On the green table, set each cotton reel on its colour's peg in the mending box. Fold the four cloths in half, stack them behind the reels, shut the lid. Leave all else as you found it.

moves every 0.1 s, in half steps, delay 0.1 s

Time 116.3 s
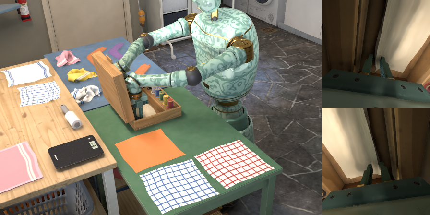C531 R435791732500600500411500455022e465727797 L453789692500600500589499545022e524726681

hold
R500498500
hold
hold
R502490502 L502492500
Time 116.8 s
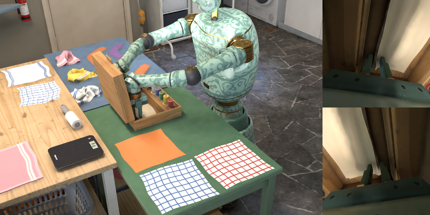C531 R434790731500600500411500455022e465727796 L452789691500600500589500545022e524726681

R504480502 L504480502
R508462504 L508462504
R512448505 L512446505
R518432507 L516434507
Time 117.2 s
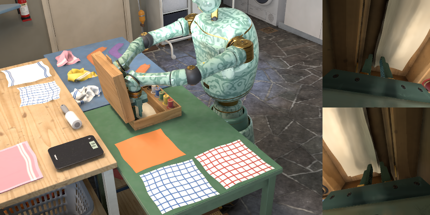C531 R435785732500600500411500455022e464723798 L453784692500600500589500545022e525722678

R523426511500500498509 L521428511500500500509
R529426516 L529426514
R535430518500500500510 L535428518500500500508
R545436521500500500500 L543434521e524450471
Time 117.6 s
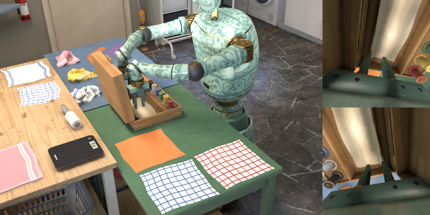C531 R440770734500600500411500455037e461715804 L458769694500600500589500545038e529714672

R551442525500500498510 L551442525500500498509
R560458530 L558458530
R568476534500500498507 L566476534502500498508
R572492537 L570490534
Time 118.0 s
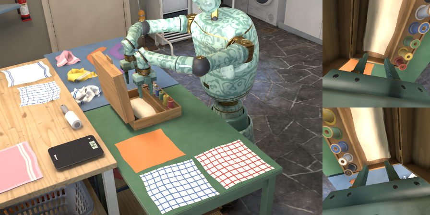C531 R449760739500600500411499455047e460709811 L467759699500600499589501545047e533707668

R572500537500500498508 L572498537500500500507
R574504537 L574504539
R574506537500500498507 L574504539500500498507
R576506537 L574504537
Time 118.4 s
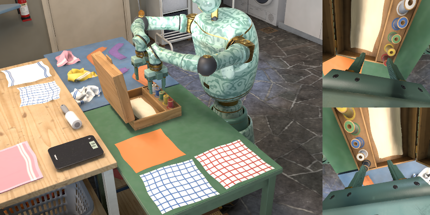C531 R465760747499600499411499455069e459706821 L484759707499600499589501545069e541703661

R574506535502500498505 L572504537502500498506
R566504532 L566504534
R556504528 L556504530
R541504521 L541502521
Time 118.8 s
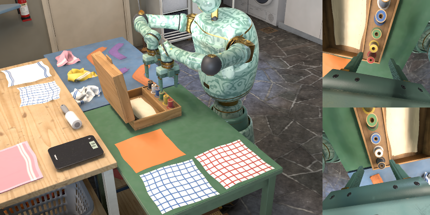C531 R480761755499600500411500455074e459704824 L498759714499600500589501545075e545702658

R527502512 L525502514
R514500505 L514502507
R506500502
hold
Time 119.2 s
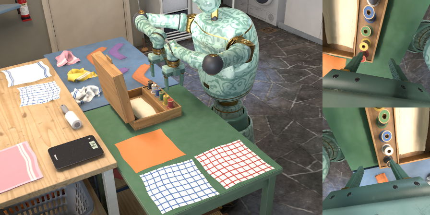C531 R484761757500600500411500455074e459703824 L502760716500600500589500545075e545701658

L500498500
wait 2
B500501500
B500506500
B500512500
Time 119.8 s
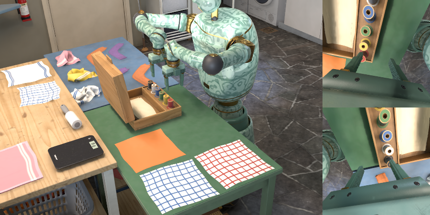C531 R484761757500600500411500455074e459703824 L502760716500600500589500545075e545701658

B500519500
B500525500
B500531500
B500537499
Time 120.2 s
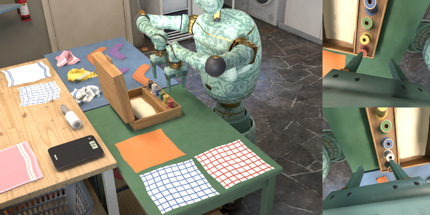C531 R488761749500600500411500455074e464703815 L506760709500600500589500545075e550701648

B500542499
B500547500
B500551500
B500556500
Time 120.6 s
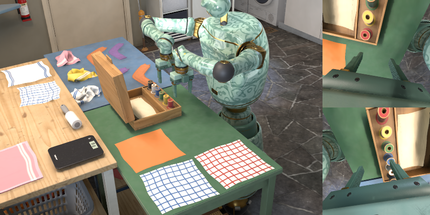C531 R496761733500600500411500455074e472703798 L515760692500600500589500545075e559701631

B500559499
B500563500
B500565500
B500566500
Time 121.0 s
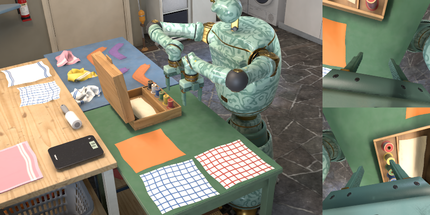C531 R506761714500600500411500455074e481703781 L524760673500600500589500545075e567701614

B500568499
B500569499
B500568500
B500568500
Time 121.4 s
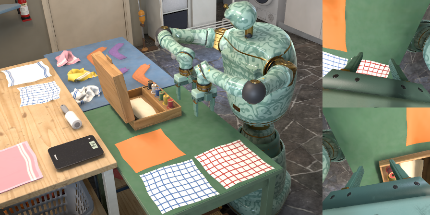C531 R519761688500600500411500455074e494703756 L537760648500600500589500545075e580701589

B500567500
B500565500
B500562500
B500560499
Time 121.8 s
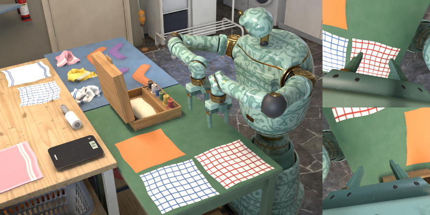C531 R533761660500600501411500455074e509703725 L551760620500600500589500545075e595701558

B500555499
B500551500
B500547500
B500541500
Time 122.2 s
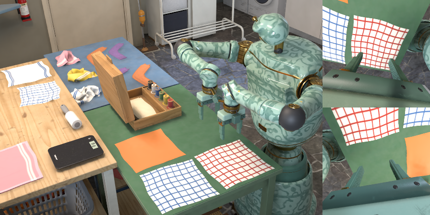C531 R542761642500600501410500455074e517703710 L560760602500600500590500545075e603701543

B500536500
B500531500
B500525500
B500518500
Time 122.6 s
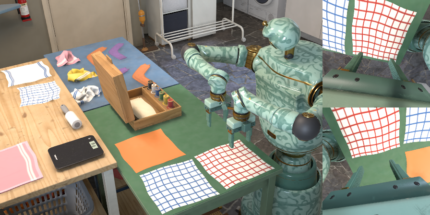C531 R549761628500600501410500455074e524703696 L567760588500600500590500545075e610701529

B500511500
B500505500
hold
hold
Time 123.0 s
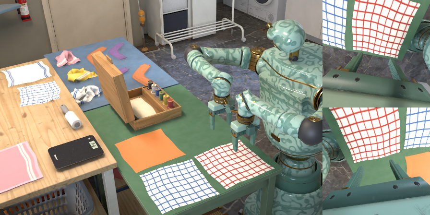C531 R551761623500600501410500455074e526703691 L569760583500600500590500545075e612701524

R502506500 L502506500
R504514500 L504514500
R504528500 L504528498
R506540498500500498500 L506540498
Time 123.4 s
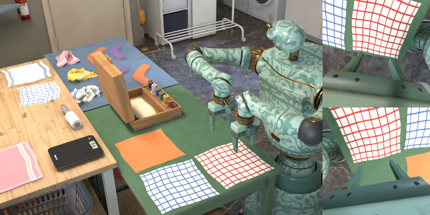C531 R552763623500600500411500455074e526705691 L570762583500600500590500545075e612703524

R508552499 L508552499
R508558499500500498500 L508558499
R508560499500498498500 L508562499
R508560499 L510562499500498500500
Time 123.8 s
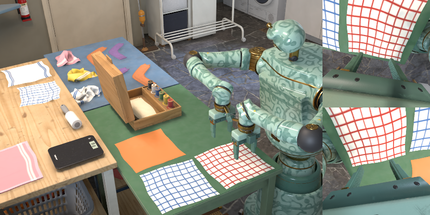C531 R553775623502600501411502455074e525714689 L571773582500600500589500545075e612711523

R508562499 L510562499
R506560498500500498500 L508560499
R504556498 L504556498
R502548500 L502548500
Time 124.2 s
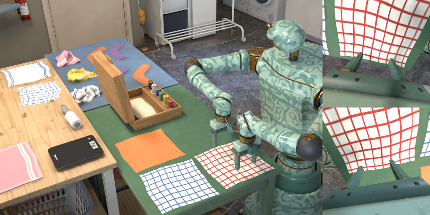C531 R555787623503600501411503455074e526723688 L572786582500600500589500545075e612720523

R502534500 L502534500
R502520502 L502520500
R500508500 L502508500
hold
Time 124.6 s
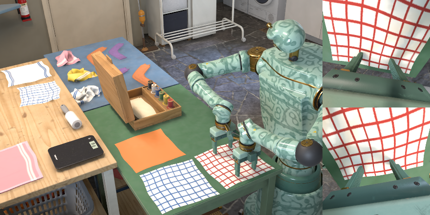C531 R555794623503600501411503455074e526727688 L573793582500600500589500545075e612724523

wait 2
R502500502 L500500500
R502502502 L500502500
R502506500 L500504500
R500506500 L502506502
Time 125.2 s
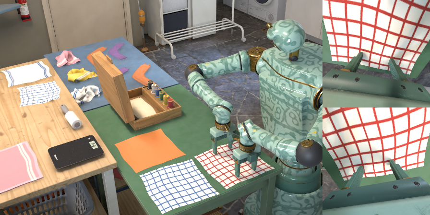C531 R555795623503600501411503455074e526727688 L572793582500600500589500545075e613724523

R500504500
R500502500500500500503 L502502500
R500502500500500500503
L500500500500500498500
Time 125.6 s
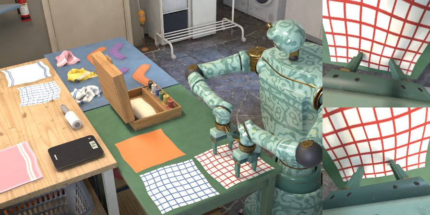C531 R555795623503600501411503455077e527728688 L573794582500600500589500545075e613725523

hold
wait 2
L500502500
R500504500 L500504500
hold
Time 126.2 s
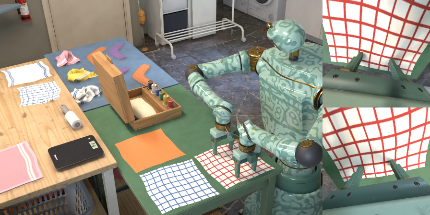C531 R555795623503600501411503455077e527728688 L573794582500600500589500545075e612724523

hold
R500506500500500500497 L500506500
hold
R502504502502500498490 L504506502500500498490
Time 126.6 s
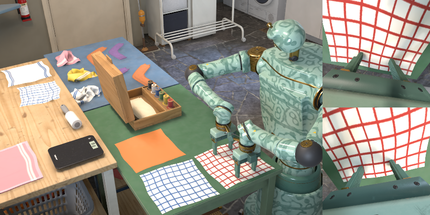C531 R555795623502600501411502455074e527728688 L573794582500600500589500546074e612724523

R506504502502500498490 L506504502500500498490
R510506505500500498493 L512504505502500498492
R514504507 L514506507
R513504509500500498490 L514506507500500498491
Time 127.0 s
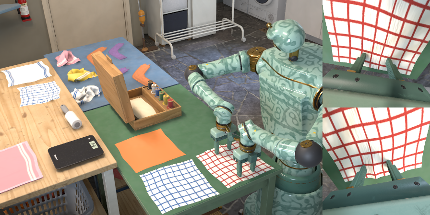C531 R555795623502600501411502455058e526727688 L573794582499600500589501546058e612724523

R514506507500500498490 L514504507
R512506507500500498494 L514504507500500498493
R515504509 L514506507
R514504507502500498490 L514506507502500500490
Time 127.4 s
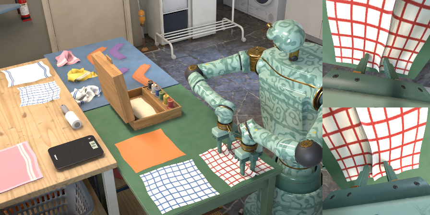C531 R557795624502600501411502455042e526728688 L575794583499600499589501545042e612724523

R514504507502500500490 L516506507
R514506507500500500494 L514504505500500498495
R514504507 L514506505
R512504507500500498491 L512506505500500498490
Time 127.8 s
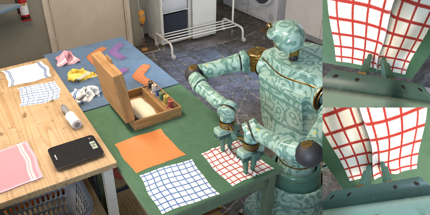C531 R559795625501600501411502455026e526727688 L577794584499600499589501545026e613724523

R512506507500500498490 L512504507502500498490
R508504504500500498493 L510506505500500500493
R508506504
R508506504500500498495 L508504503500500498495
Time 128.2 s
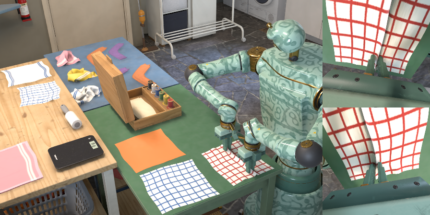C531 R560795625502600501411502455010e526727688 L578794585499600499589501545010e613724523

R508506504502500498495
R504504502
L504506500
R504506502
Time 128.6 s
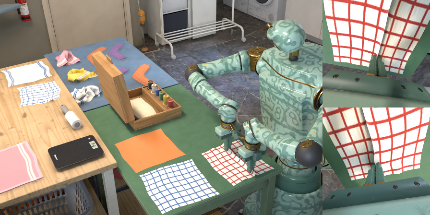C531 R561795626502600501411502455002e526727688 L579794585499600500589501545002e613724523

hold
hold
hold
hold
hold
R504504502 L504504500
hold
R504506502 L504506500
hold
hold
hold
hold
R504504502
hold
R504506502
L504504500
hold
L504506500
hold
hold
hold
R504504502
hold
R504506502
hold
hold
hold
hold
hold
hold
hold
R504504502
hold
R504506502
L504504500
hold
L504506500
hold
hold
hold
hold
R504504502
hold
R504506502
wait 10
R500500500500500500500 L500500500500500500500
hold
hold
hold
R502500500500500500507 L502500500500500500507
hold
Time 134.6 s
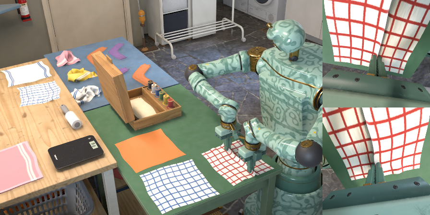C531 R561795626502600501411502455002e526727688 L578794585499600499589501545002e613724523

hold
L500500500
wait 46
R500500500500500500495 L500500500500500500495
hold
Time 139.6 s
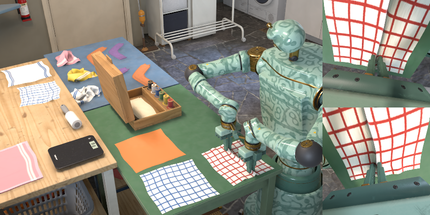C531 R561795626502600501411502455008e526727688 L579794585499600500589501545008e613724523

hold
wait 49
R502496502 L502496500
R504492502 L504492500
R504478502 L502478500
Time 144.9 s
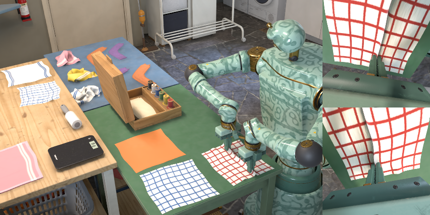C531 R561795626502600501411502455002e526727688 L579794585499600500589501545002e613724523

R504464500 L502464500
R502452500 L500452500
R502448500 L500448502
R500444500 L500446500500500498500
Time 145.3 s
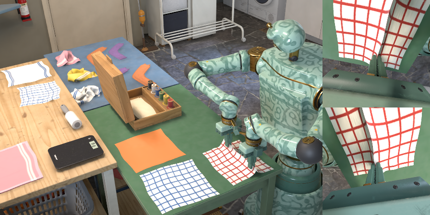C531 R561789626502600501411502455002e526722688 L579787585499600500589501545002e613719522

R502444502500500500500 L500444500
R502444500 L500444500
R498446498 L500446500
R494446496500500502500 L494446498
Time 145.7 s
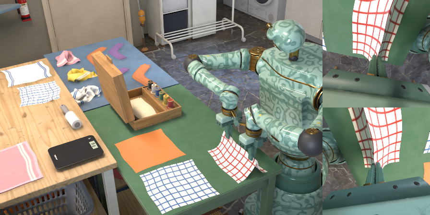C531 R561777626502600501411502455002e526713688 L579776585500600500589500545002e613711522

R488446495 L488446495502500498500
R481450491 L480450493
R473454486498500500500 L473454488
R467460484 L467460484
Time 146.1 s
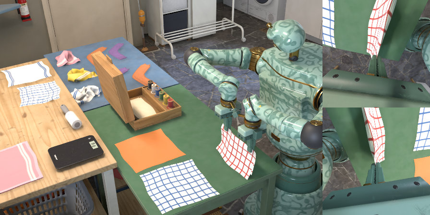C531 R558765624501600500411501455002e526703689 L576764583501600501589499545002e614702522

R465464484500500502500 L465466482
R461468482 L461470480
R459472479 L459472479
R457474477 L455472477
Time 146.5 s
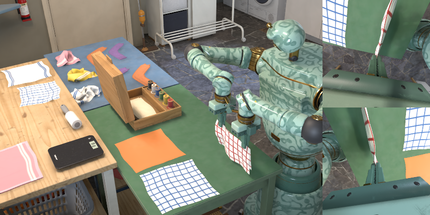C531 R551758621500600500411500455002e527700689 L569757580501600501589499545002e614699523

R457474479 L457474477
R457472479e501500490 L457474477
R457472479 L457474479
R457474479 L457474479
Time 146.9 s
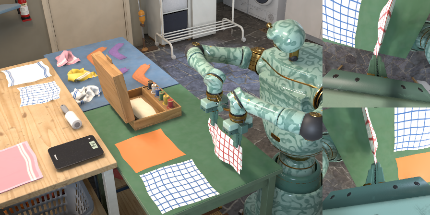C531 R542753616501600500411500454002e527699687 L560752575501600501589499545002e612697525

R459474479 L459474479
R463476482 L463476482
R467478484 L467480484
R477486489 L477486489
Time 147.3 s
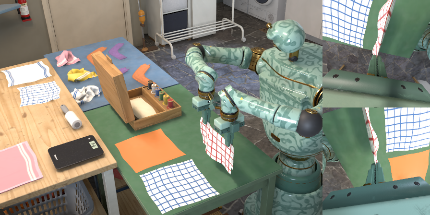C531 R532747611501600500411501454002e528697683 L550746571501600501589499545002e608695529

R486490493 L487490491
hold
hold
L500500502
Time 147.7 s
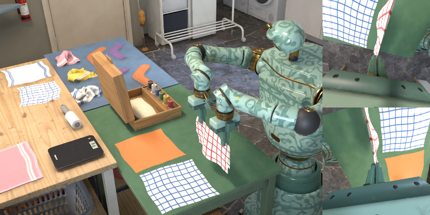C531 R530746610501600500411500454002e528697682 L547745569501600501589499545002e608695529

hold
hold
hold
hold
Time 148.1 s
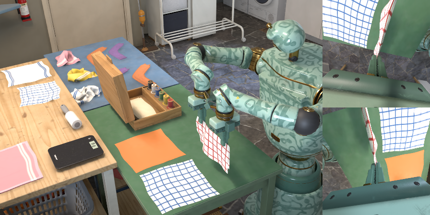C531 R530746610500600500411500454002e528697682 L547745569501600501589499545002e607695530

hold
hold
hold
hold
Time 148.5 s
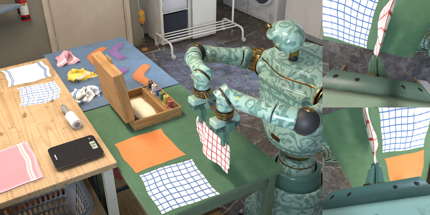C531 R530746610500600500411500454002e528697682 L547745569501600501589499545002e607695530

hold
hold
hold
hold
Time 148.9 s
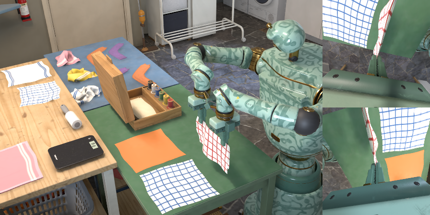C531 R530746610500600500411500454002e528697682 L547745569501600501589499545002e608695530

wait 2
B500497500
B500491500
B500484500
B500477500
B500471501
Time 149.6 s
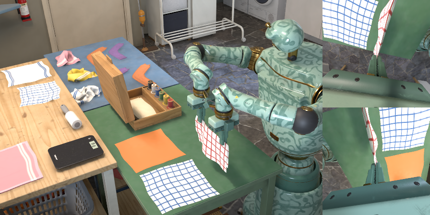C531 R528746613500600500411500454002e527697685 L546745572501600501589499545002e606695533

B500464501
B500459501
B501453500
B501449500
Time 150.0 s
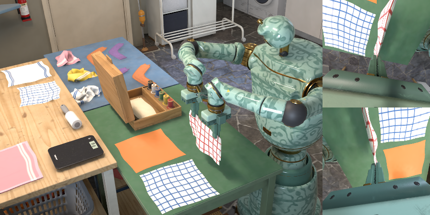C531 R522746625500600500411500454002e520697698 L540745584501600501589499546002e600695545

B500444501
B500440501
B500437501
B500435501
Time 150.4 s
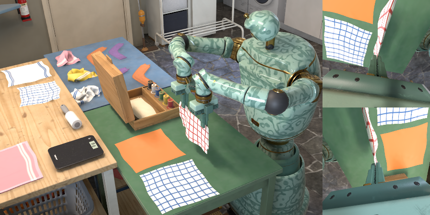C531 R510746649500600500411500454002e507697724 L528745608501600501589499546002e587695572

B500432501
B501431501
L502498500 B501429501
B500430501
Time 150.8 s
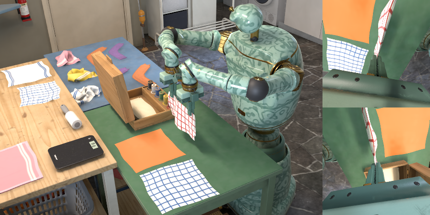C531 R497746674500600500411500454002e493697749 L515745633501600501589499546002e574695597

B500430501
B500431501
B500433501
B500436500
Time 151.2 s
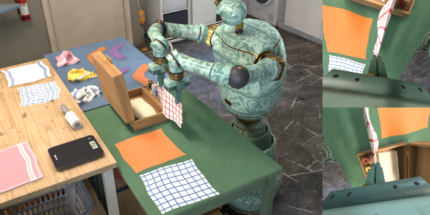C531 R485746696500600500411500453002e483697769 L503745656501600501589499546002e564695617

B501439501
B501442501
B500447501
B500451500
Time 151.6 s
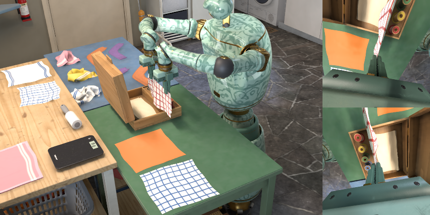C531 R473746719501600500412500453002e471697791 L491745679501600500589499546002e552695640

B500456500
B500461501
B500467501
B501474500
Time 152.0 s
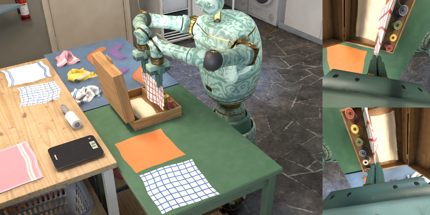C531 R464746737501600500412500453002e461697811 L482745697501600500588499547002e542695659

B500481500
B500488500
B500494500
hold
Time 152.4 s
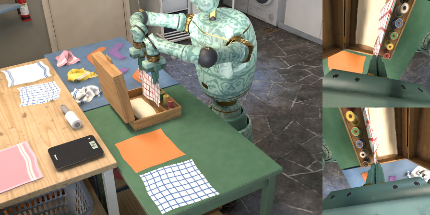C531 R461746744501600500412500453002e458697816 L479745703501600500588499547002e540695664

hold
hold
hold
hold
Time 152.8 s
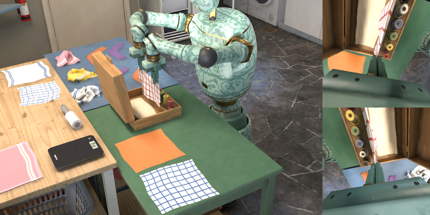C531 R461746744501600500412500453002e458697816 L479745703501600501588499547002e540695664

hold
hold
hold
R502502500 L502502500
R502504502 L502504500
